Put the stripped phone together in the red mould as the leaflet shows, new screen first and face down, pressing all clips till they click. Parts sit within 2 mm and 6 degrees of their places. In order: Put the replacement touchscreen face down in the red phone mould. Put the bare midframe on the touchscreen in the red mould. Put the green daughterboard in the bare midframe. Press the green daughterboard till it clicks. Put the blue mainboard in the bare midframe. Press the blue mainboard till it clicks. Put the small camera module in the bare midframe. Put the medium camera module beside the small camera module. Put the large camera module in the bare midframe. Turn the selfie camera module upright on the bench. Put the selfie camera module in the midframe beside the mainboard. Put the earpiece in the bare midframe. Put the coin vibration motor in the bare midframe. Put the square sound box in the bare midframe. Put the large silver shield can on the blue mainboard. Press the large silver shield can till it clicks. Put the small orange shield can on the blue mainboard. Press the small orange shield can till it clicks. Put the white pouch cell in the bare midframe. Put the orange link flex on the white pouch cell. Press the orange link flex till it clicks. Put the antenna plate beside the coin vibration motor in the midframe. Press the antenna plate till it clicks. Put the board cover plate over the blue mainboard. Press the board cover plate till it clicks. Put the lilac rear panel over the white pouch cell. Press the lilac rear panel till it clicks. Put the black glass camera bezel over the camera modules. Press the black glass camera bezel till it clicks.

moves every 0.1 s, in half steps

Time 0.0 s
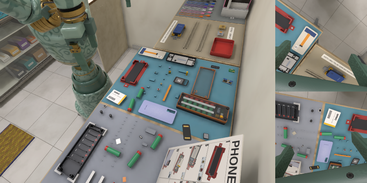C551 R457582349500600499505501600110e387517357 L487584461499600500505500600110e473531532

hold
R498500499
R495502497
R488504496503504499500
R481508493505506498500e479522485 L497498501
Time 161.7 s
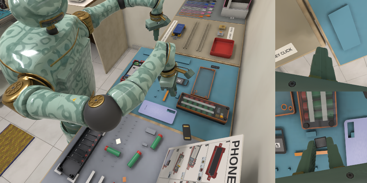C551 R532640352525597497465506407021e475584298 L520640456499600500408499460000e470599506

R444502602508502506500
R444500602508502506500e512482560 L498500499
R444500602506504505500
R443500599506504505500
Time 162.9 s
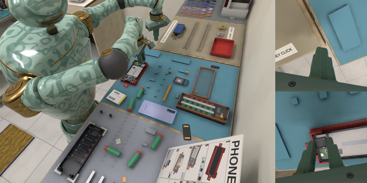C551 R500645412514599508456514411021e478581338 L520640456500600500408500460000e470599506

R495518506
hold
hold
R500498500
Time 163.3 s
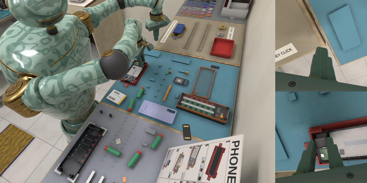C551 R499647413514599509456514411021e478583339 L520640456500600500408500460000e470599506

R500500500
R500506500501500503500
R501510498
R501510498
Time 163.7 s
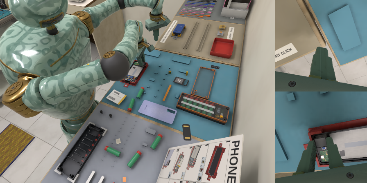C551 R500649413513599509456514411021e479584339 L520640456500600500408500460000e470599506

R500508500
R501506498
R500502496
R501500494
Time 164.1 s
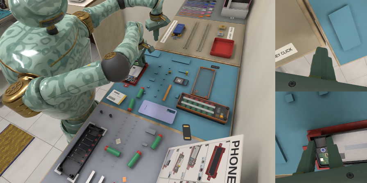C551 R500650413513599509456514411021e479585338 L520640456500600500408500460000e470599506

R501500494
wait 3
R498500499500500500500
hold
hold
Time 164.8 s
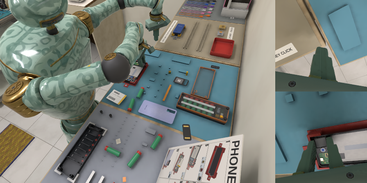C551 R500650413513599510456515411021e479585337 L520640456500600500408500460000e470599506

hold
R498498499500500500500
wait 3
R498500499500500500510
R498500499500500500505
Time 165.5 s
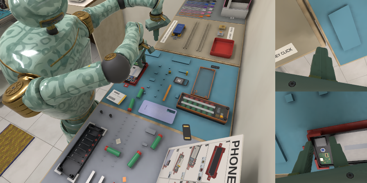C551 R500650413513599510456515411031e479585337 L520640456500600500408500460000e470599506

hold
R500498500
R500496500
R499486497498500499500
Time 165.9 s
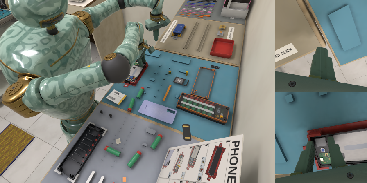C551 R500649413513599510456515411026e479585337 L520640456500600500408500460000e470599506

R498474490
R494464472497506501500
R490462450497512501497
R479476418498518504500
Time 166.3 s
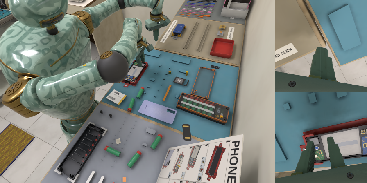C551 R499643407514599508453514413024e479580332 L520640456500600500408500460000e470599506

R473490394497522505500
R469498384497524505500
R469500381497526505500
R469500381496526507500
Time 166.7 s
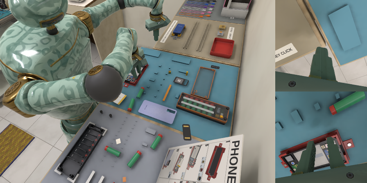C551 R492642381512599505436511424023e476574311 L520640456500600500408500460000e470599506

R469500381496526507500e465476401
R469500381496526507500
R469500381496526507500
R469500381496526507500
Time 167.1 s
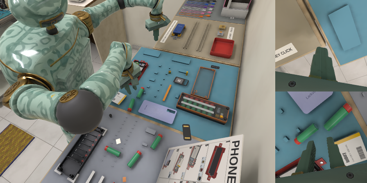C551 R486642359508600503424508435023e467571290 L520640456500600500408500460000e470599506

R469500381497526505500
R469500381497526505500
R468500383497526505500
R469500381497526505500
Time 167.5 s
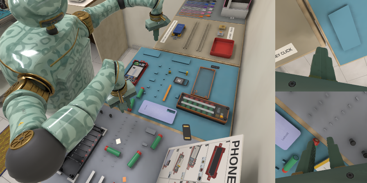C551 R478642332505600501412505452023e451572269 L520640456500600500408500460000e470599506

R469500381499526506500
R469500384498526508500
R471502393497524505500
R478510419498518504500
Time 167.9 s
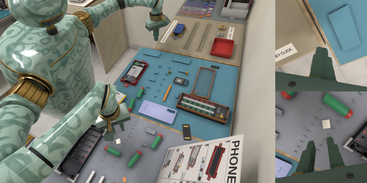C551 R473642312502600501406502467023e430579253 L520640456500600500408500460000e470599506

R484514447498512504500
R491512473
hold
hold
hold
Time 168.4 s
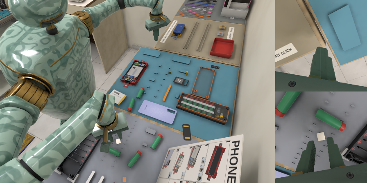C551 R470644305500600500404500472023e424583250 L520640456500600500408500460000e470599506

R500502500
R500506500
R499508502
R499510502
